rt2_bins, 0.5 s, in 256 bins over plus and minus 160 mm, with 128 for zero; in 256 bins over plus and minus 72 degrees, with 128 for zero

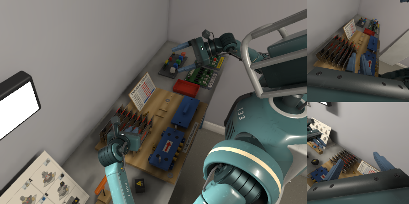R 458 -145 394, 70 61 -36, 71 -58 39, 91. L 447 165 241, 30 -82 -49, -92 -39 8, 14. Base. Camera 69 565 946, 41 -57 -71, -80 -60 2

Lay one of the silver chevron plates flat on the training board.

0 138 181 79 107 119 160 44 132 150 51 137 124 111 233 128 128 128
